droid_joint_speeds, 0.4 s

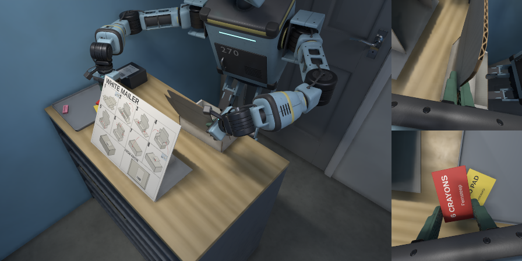R joints 108 60 -80 86 83 -87 17, 565 -425 96, 10 0 -99, 14 -99 2, 53. L joints 117 30 -93 64 -39 83 -60, 565 101 168, -35 -68 -65, -93 15 35, 3. Torso joints 405. Base. Camera 1185 434 836, -60 -38 -71, -53 85 -2

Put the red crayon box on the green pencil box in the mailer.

[0.13, 0.08, -0.10, 0.93, 0.11, -0.04, 0.00, 0.60, 0.02, 0.00, 0.00, 0.01, 0.00, 0.00, 0.01, 1.00, -0.006, 0.000, 0.000, 0.000]
